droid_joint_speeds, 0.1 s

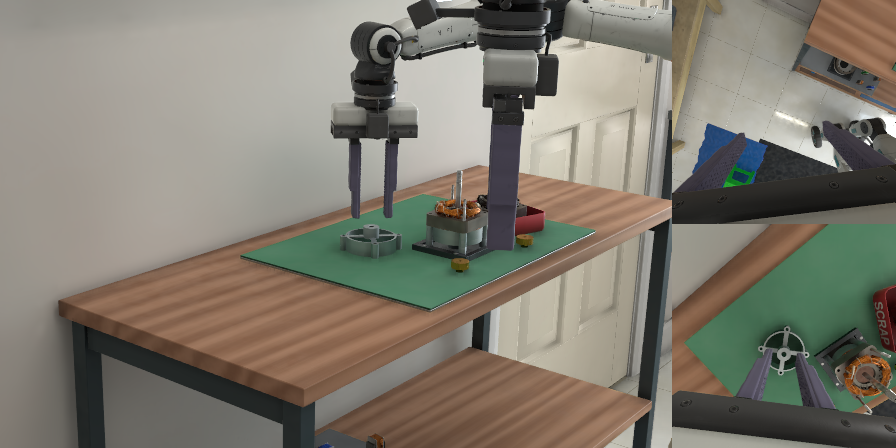R joints 99 21 -108 60 -76 82 -67, 593 -171 872, 0 -1 -100, -97 -24 0, 40. L joints -17 120 23 93 119 -92 15, 408 447 1045, 0 0 -100, 0 -100 0, 128. Torso joints 308. Base. Camera 432 1514 1343, 12 -95 -28, -99 -13 2

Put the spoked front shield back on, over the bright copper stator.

[-0.08, -0.01, -0.02, 0.01, -0.04, -0.08, 0.02, 0.71, 0.00, 0.00, 0.00, 0.00, 0.00, 0.00, 0.00, 0.00, 0.000, 0.000, 0.000, 0.00]
